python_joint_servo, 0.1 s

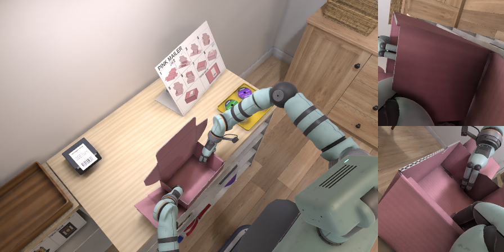R joints 102 38 -133 81 2 33 65, 497 -98 31, 0 0 -100, 0 100 0, 26, tips 13 20 104, 17 57 105, 4 60 104. L joints 28 34 -29 101 73 -67 -43, 503 127 19, 50 2 -87, -4 100 0, 0, tips 13 -34 103, 18 -44 105, 4 -44 104. Torso joints 272. Base. Camera 179 330 1131, 39 -38 -84, -72 -69 -2
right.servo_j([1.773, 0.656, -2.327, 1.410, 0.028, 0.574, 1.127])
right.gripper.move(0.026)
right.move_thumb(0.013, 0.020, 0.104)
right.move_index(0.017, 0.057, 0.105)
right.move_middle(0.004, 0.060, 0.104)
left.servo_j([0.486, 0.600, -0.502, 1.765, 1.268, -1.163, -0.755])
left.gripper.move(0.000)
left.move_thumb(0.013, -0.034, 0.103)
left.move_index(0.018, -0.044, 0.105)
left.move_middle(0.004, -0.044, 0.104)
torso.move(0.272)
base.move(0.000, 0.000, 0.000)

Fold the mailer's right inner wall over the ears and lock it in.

right.servo_j([1.759, 0.656, -2.326, 1.397, 0.019, 0.590, 1.111])
right.gripper.move(0.010)
right.move_thumb(0.014, 0.032, 0.101)
right.move_index(0.017, 0.049, 0.103)
right.move_middle(0.004, 0.057, 0.103)
left.servo_j([0.466, 0.594, -0.502, 1.756, 1.246, -1.126, -0.805])
left.move_thumb(0.017, -0.062, 0.087)
left.move_index(0.016, -0.024, 0.094)
left.move_middle(0.004, -0.035, 0.099)
